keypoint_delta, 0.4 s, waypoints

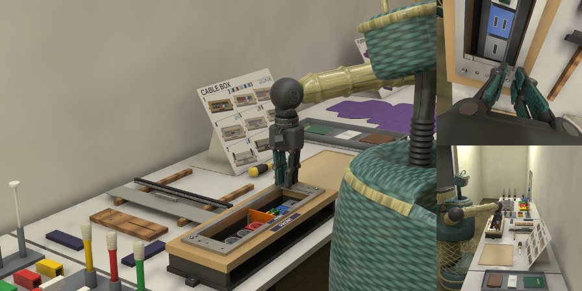R 172 603 1603, 1 100 -1, -78 1 62, 18. Base. Camera 698, -1 30 95, 100 2 0

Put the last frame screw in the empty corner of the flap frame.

R496484500496500503504500497 B501500500
